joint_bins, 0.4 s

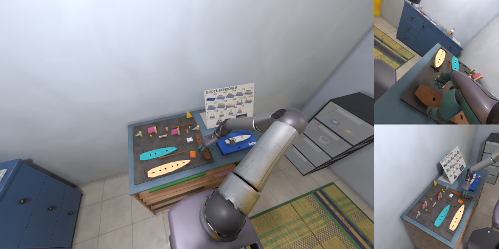R joints 61 65 39 93 -1 59 -124, 437 -118 42, -4 13 -99, -5 99 13, 56, tips 15 12 124, 24 82 125, 6 82 125, -10 40 66, -22 39 60. Torso joints 726. Base. Head -16 47. Camera 35 130 812, 64 -19 -74, -27 -96 0

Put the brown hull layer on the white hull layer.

127 132 126 127 127 126 127 148 128 128 128 128 128 128 128 128 128 128 128 128 128 128 128 128 128 128 128 128 128
